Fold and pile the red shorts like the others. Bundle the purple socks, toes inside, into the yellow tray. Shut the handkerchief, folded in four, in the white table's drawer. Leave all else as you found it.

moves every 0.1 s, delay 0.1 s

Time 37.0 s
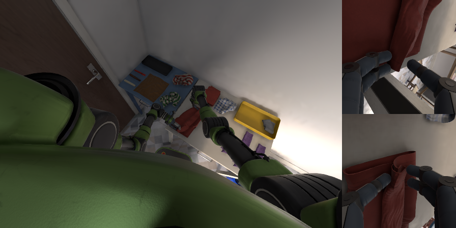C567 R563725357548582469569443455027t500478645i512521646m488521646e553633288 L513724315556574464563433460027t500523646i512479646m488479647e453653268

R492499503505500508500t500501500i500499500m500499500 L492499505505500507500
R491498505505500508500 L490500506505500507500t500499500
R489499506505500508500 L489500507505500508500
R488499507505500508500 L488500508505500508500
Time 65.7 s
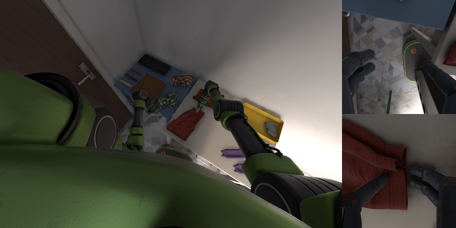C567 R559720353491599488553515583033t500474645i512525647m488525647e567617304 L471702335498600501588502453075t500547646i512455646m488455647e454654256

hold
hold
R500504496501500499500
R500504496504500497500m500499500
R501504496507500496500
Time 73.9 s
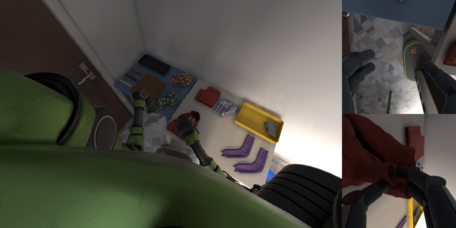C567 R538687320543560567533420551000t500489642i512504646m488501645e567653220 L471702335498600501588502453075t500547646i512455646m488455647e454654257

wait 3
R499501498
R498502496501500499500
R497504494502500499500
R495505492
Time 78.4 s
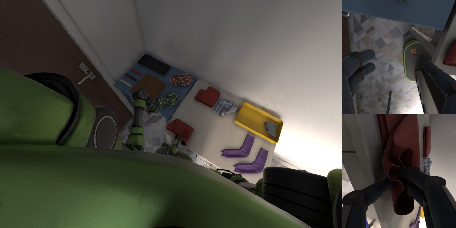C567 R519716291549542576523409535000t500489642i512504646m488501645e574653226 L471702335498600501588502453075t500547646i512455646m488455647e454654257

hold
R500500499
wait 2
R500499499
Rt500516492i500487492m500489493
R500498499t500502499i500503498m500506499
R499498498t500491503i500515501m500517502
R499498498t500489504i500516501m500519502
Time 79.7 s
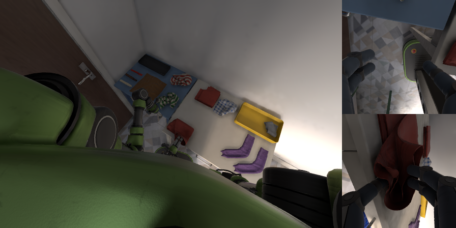C567 R518716290549542576523409535026t500478646i512521646m488521647e574653226 L471702335498600501588502453075t500547646i512455646m488455647e454654257

R495499491496500502500
R493499488496500502500
R492499486496500503500
R491499486496500503500
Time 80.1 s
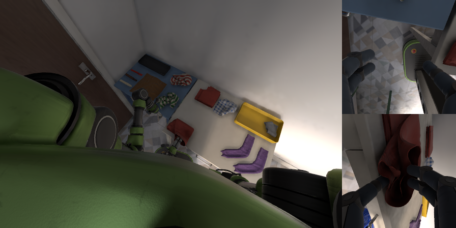C567 R517715288548546575525411539025t500478646i512520646m488520647e574653226 L471702335498600501588502453075t500547646i512455646m488455647e454654257

R491499486496500503500
R492499487496500503500
R493499488496500503500
R495499490495500503500
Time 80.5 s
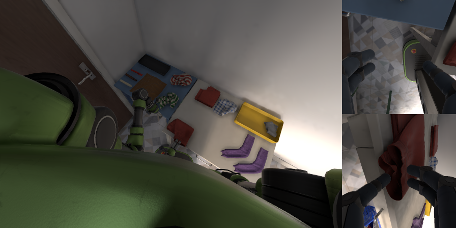C567 R514715283546551573528414542025t500478646i512520646m488520647e574653227 L471702335498600501588502453075t500547646i512455646m488455647e454654257

R496497493494500503500
R497493495494500504500
R498488497493500505500
R499484497493500505500
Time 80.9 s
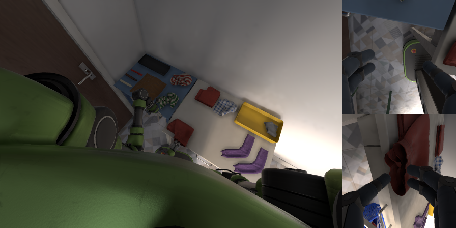C567 R513715281544556570530417548025t500478646i512520646m488520647e574653227 L471702335498600501588502453075t500547646i512455646m488455647e454654257

R499480498493500505500
R500477498493500505500
R500476498493500504500
R500482499495500503500
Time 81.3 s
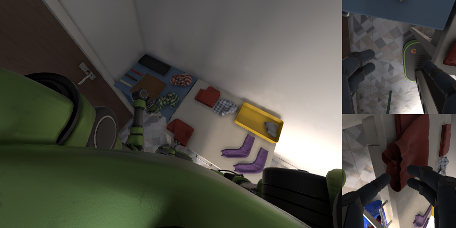C567 R512709280541564565535423554025t500478646i512520646m488520647e576652225 L471702335498600501588502453075t500547646i512455646m488455647e454654257

R499489499
hold
hold
hold
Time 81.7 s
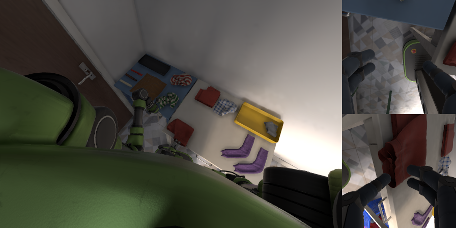C567 R512705280539568562537427557025t500478646i512520646m488520647e577652224 L471702335498600501588502453075t500547646i512455646m488455647e454654257

hold
R501500500500498500500t500492500i500508500m500509500
R501499502500495499500t500488500i500513500m500513500
R501499504501491499500
R501498505501487499500
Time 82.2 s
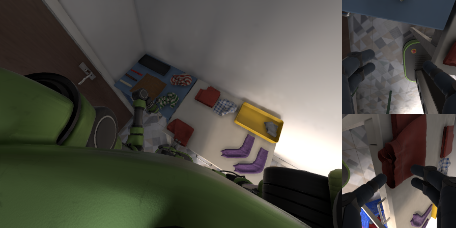C567 R512705280538568563536427558037t500472646i512526646m488526647e577652224 L471702335498600501588502453075t500547646i512455646m488455647e454654257

R502498507501483498500
R503498508502479498500
R503497510502477497500
R503497511502476497500
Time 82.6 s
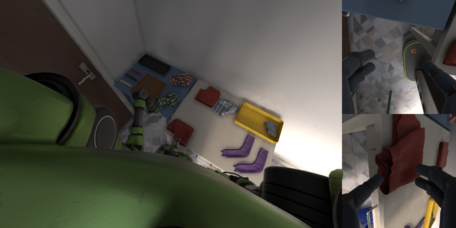C567 R512704282528567569524426562050t500466646i512533646m488533647e580651223 L471702335498600501588502453075t500547646i512455646m488455647e454654257

R503497512502476496500
R503497512502475496500
R504497512502475496500
R504497511502475495500
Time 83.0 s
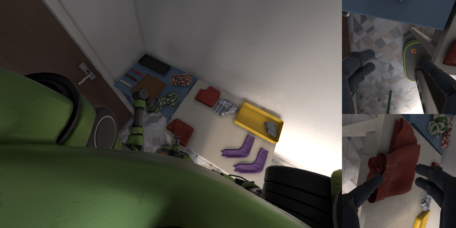C567 R513703287509564576502424565050t500466646i512533646m488533647e585650219 L471702335498600501588502453075t500547646i512455646m488455647e454654257

R504497511503476495500
R503497511503476495500
R503498511502476494500
R504498512502476494500
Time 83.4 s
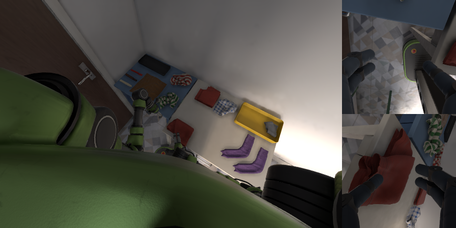C567 R513702291492562578481422560050t500466646i512533646m488533647e588648214 L471702335498600501588502453075t500547646i512455646m488455647e454654257

R504498512502476493500
R504498511502476493500
R504498511502476493500
R504499511502476492500
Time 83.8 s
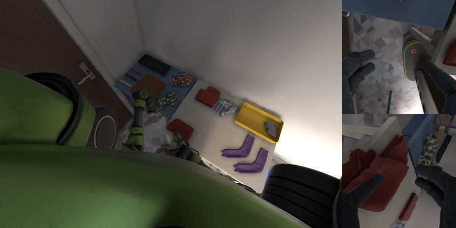C567 R514702294478562575463423553050t500466646i512533646m488533647e588647209 L471702335498600501588502453075t500547646i512455646m488455647e454654257

R505499511502476492500
R504499511502476492500
R505499511501476491500
R505500511501477491500
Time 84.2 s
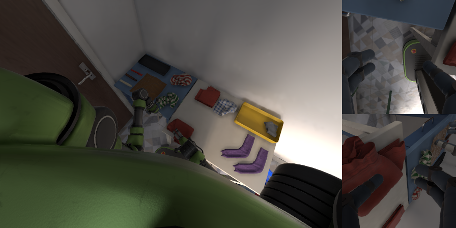C567 R515702298462563568443427537050t500466646i512533646m488533647e585646205 L471702335498600501588502453075t500547646i512455646m488455647e454654257

R505500511501477490500
R505500511501477490500
R504500511501477490500
R505501510501477490500
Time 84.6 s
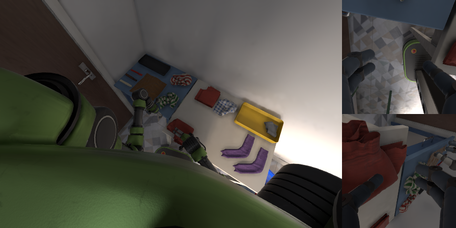C567 R516702302454567559430432522050t500466646i512533646m488533647e580647203 L471702335498600501588502453075t500547646i512455646m488455647e454654257

R505501510501477489500
R506501510500477489500
R506501511500477488500
R506502511500477488500
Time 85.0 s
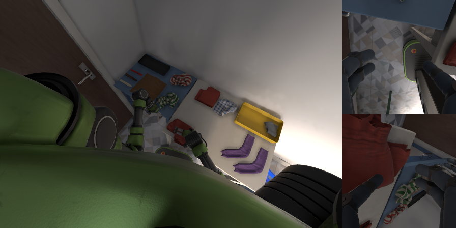C567 R518702305448573545419442500050t500466646i512533646m488533647e575649204 L471702335498600501588502453075t500547646i512455646m488455647e454654257

R506502511500477488500
R506502510499477488500
R507502510499478488500
R507502510499478487500
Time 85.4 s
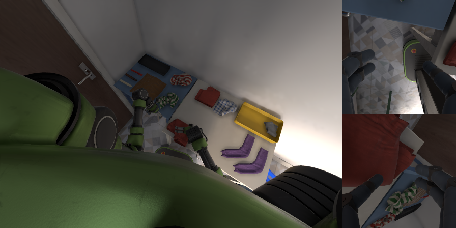C567 R520703308448580531415453478050t500466646i512533646m488533647e570650208 L471702335498600501588502453075t500547646i512455646m488455647e454654257

R507502510499478487500
R506503510498478486500
R507503510498478486500
R507503511498478486500
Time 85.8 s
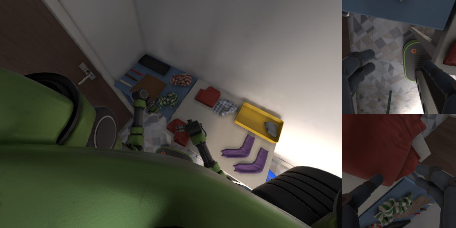C567 R522704312454587518416464458050t500466646i512533646m488533647e567652214 L471702335498600501588502453075t500547646i512455646m488455647e454654257

R508503510497479486500
R507502511497479486500
R508503510497479485500
R507503510496479485500
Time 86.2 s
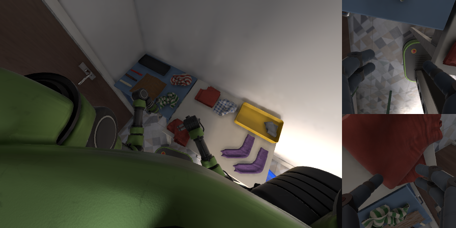C567 R525706315465594506424475440050t500466646i512533646m488533647e564653220 L471702335498600501588502453075t500547646i512455646m488455647e454654257

R508503509496479485500
R507502509496480485500
R507502508496481486500
R506501506497484488500
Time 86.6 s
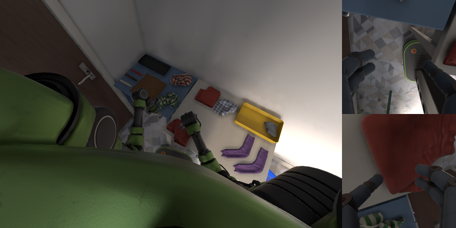C567 R528707318481598495436484425050t500466646i512533646m488533647e561654227 L471702335498600501588502453075t500547646i512455646m488455647e454654257

R505501504497487491500
R504501503498491493500
hold
hold
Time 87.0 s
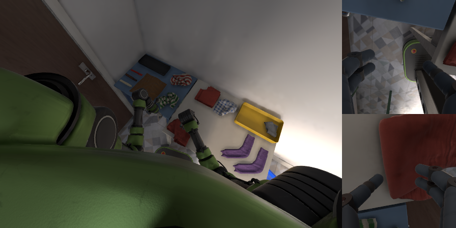C567 R529707319492599490446487417050t500466646i512533646m488533647e559654231 L471702335498600501588502453075t500547646i512455646m488455647e454654257

R500500500500499499500
hold
hold
R500499499
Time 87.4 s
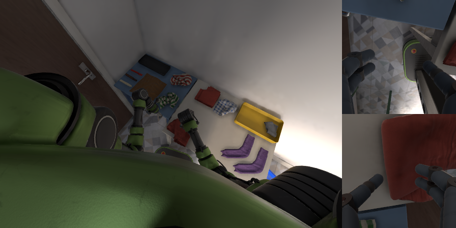C567 R529707320494599490447488416050t500466646i512533646m488533647e559654232 L471702335498600501588502453075t500547646i512455646m488455647e454654257

R500500499
R501502499
R501506499499500501500
R501509499
R501512500498500501500
R500515501498500502500
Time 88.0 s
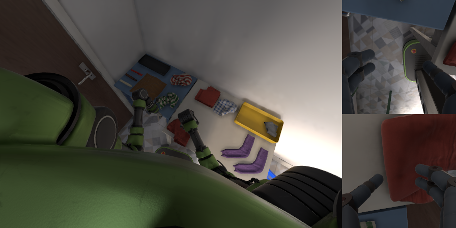C567 R530709320493599489447487416050t500466646i512533646m488533647e559654232 L471702335498600501588502453075t500547646i512455646m488455647e454654257

R500517501498500502500
R501519500498500502500
R501518500498500501500
R501516500498500501500
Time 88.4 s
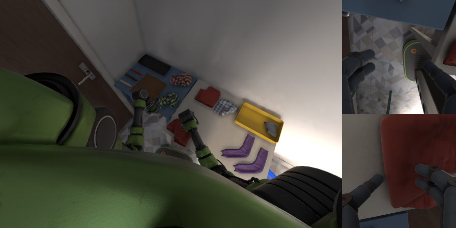C567 R530714320491599487447484417050t500466646i512533646m488533647e559654233 L471702335498600501588502453075t500547646i512455646m488455647e454654257

R501513500498500501500
R501510500
R501507500499500501500
hold
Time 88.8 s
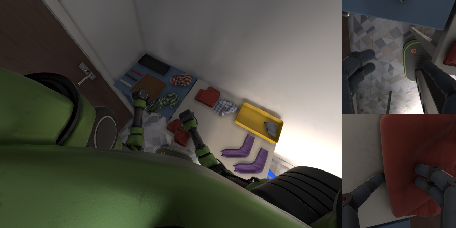C567 R530719320490598484447482417050t500466646i512533646m488533647e558654234 L471702335498600501588502453075t500547646i512455646m488455647e454654257

Rt500499500
Rt500498500
hold
Rt500497500
Rt500503501i500496500m500496500
R499502497499500501500t500504501i500495500m500495500
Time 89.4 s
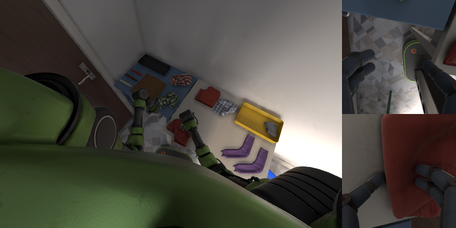C567 R530719321490598484447481417049t500468645i512533646m488533647e558654235 L471702335498600501588502453075t500547646i512455646m488455647e454654257

R498502496498500501500m500495500
R497502495497500502500t500505500i500495500m500495500
R497502494496500502500t500505500i500495500m500495500
R498502494496500502500t500505500i500495500m500495500
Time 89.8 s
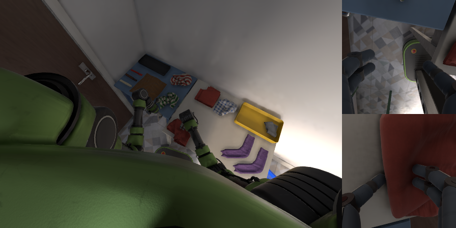C567 R530719320489598483447480417039t500472645i512528646m488528647e558654235 L471702335498600501588502453075t500547646i512455646m488455647e454654257

R498502494496500503500t500504500i500495500m500495500
R498502495496500503500t500504500i500495500m500495500
R498502495495500503500t500504500i500495500m500495500
R498502495495500503500t500504500i500495500m500495500
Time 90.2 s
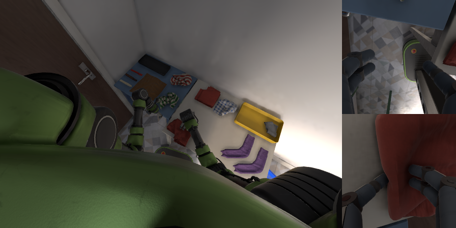C567 R529719319487597480448476418029t500477645i512523646m488522647e558654235 L471702335498600501588502453075t500547646i512455646m488455647e454654257

R498502495494500504500t500504501i500495500m500495500
R498502495493500504500i500495500m500494500
R498502495492500505500t500504501i500495500m500494500
R498502494492500505500t500505500i500495500m500494500
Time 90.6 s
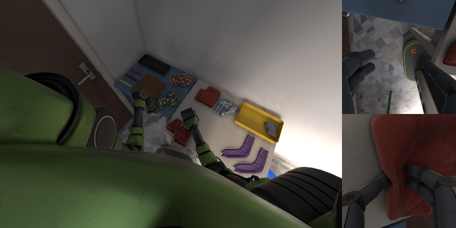C567 R528719318483595474449469420019t500481645i512518647m488517647e557654237 L471702335498600501588502453075t500547646i512455646m488455647e454654257

R498502494492500505500t500505500i500495500m500494499
R499502495494500504500t500505500i500494500m500493499
Rt500505500i500494499m500493499
Rt500500499i500493499m500493499
